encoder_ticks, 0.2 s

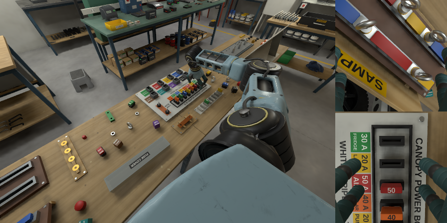R joints 49 78 -57 74 -118 79 -2, 436 -642 943, 0 -37 -93, -100 0 0, 66, tips 19 -42 131, 19 40 131, -19 43 131, -19 -43 131. L joints 132 99 -116 126 -86 106 -19, 336 397 1084, 0 0 -100, 68 -73 0, 112, tips 19 66 131, 19 -66 131, -19 -66 131, -19 66 131. Torso joints 753. Base. Head -45 51. Camera 107 -54 1447, 45 -44 -78, -70 -71 0
2601,2938,1402,2891,707,2947,2028,66,19,-42,131,19,40,131,-19,43,131,-19,-43,131,3548,3179,727,3476,1068,3255,1835,112,19,66,131,19,-66,131,-19,-66,131,-19,66,131,753,0,0,2048,1539,2626

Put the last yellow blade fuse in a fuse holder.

2617,2975,1418,2922,724,2982,2012,72,19,-44,131,19,44,131,-19,44,131,-19,-46,131,3548,3179,727,3477,1068,3255,1835,112,19,66,131,19,-66,131,-19,-66,131,-19,66,131,753,0,0,2048,1539,2626
